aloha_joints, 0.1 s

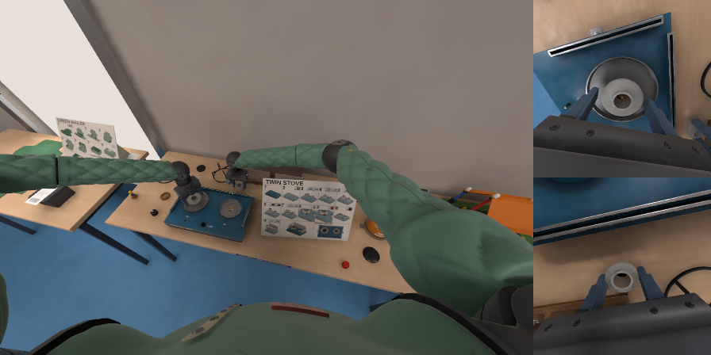R joints 68 9 -103 69 -105 67 -101, 805 113 30, 0 0 -100, 24 97 0, 52. L joints 82 53 -119 103 75 -56 -78, 692 338 87, 1 -1 -100, 72 -69 1, 80. Torso joints 882. Base. Head -4 49. Camera 145 0 858, 65 -5 -76, -7 -100 0
[1.434, 0.924, -2.085, 1.793, 1.305, -0.975, -1.364, 0.73, 1.195, 0.157, -1.798, 1.198, -1.841, 1.175, -1.758, 0.47, 0.882, 0.000, 0.000, 0.000, -0.068, 0.848]

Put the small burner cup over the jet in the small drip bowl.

[1.434, 0.925, -2.085, 1.794, 1.305, -0.975, -1.364, 0.76, 1.196, 0.157, -1.798, 1.198, -1.839, 1.177, -1.758, 0.11, 0.882, 0.000, 0.000, 0.000, -0.067, 0.847]
